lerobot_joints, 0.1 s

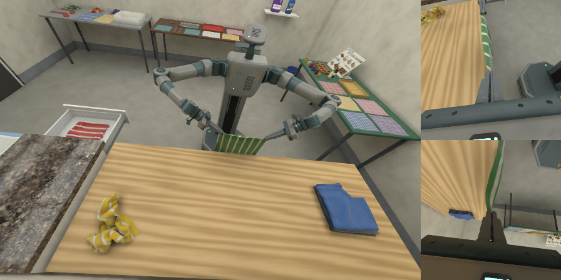R joints 92 57 -93 103 -47 53 -58, 596 -153 1018, 1 79 -61, -100 1 0, 3. L joints 89 55 -84 103 123 -62 -49, 596 161 1018, 0 -71 -71, -100 0 0, 2. Torso joints 665. Base. Camera 1278 -238 1752, -63 3 -77, -8 99 11
{"right_j1.pos": 92.3, "right_j2.pos": 56.5, "right_j3.pos": -93.2, "right_j4.pos": 103.2, "right_j5.pos": -47.3, "right_j6.pos": 53.2, "right_j7.pos": -58.1, "right_grip.pos": 2, "left_j1.pos": 88.7, "left_j2.pos": 54.8, "left_j3.pos": -84.5, "left_j4.pos": 102.9, "left_j5.pos": 122.5, "left_j6.pos": -62.1, "left_j7.pos": -49.4, "left_grip.pos": 1, "t1.pos": 664.7, "forward.pos": 0.0, "left.pos": 0.0, "turn_left.pos": 0.0}

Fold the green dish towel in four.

{"right_j1.pos": 92.3, "right_j2.pos": 56.5, "right_j3.pos": -93.3, "right_j4.pos": 103.2, "right_j5.pos": -47.3, "right_j6.pos": 53.2, "right_j7.pos": -58.0, "right_grip.pos": 4, "left_j1.pos": 88.8, "left_j2.pos": 54.8, "left_j3.pos": -84.5, "left_j4.pos": 102.8, "left_j5.pos": 122.6, "left_j6.pos": -62.1, "left_j7.pos": -49.4, "left_grip.pos": 0, "t1.pos": 664.7, "forward.pos": 0.1, "left.pos": -0.2, "turn_left.pos": 0.0}
